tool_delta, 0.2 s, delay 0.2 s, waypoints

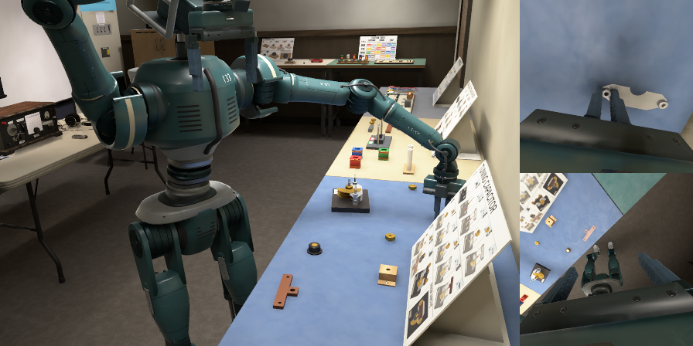R -67 121 847, 0 100 0, -76 0 -65, 110. L 523 617 1265, -1 100 -2, 83 0 -56, 15. Base. Camera 631, -1 34 94, 100 4 0

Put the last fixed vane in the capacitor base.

R500500501 L500499490500501501485 B500499500
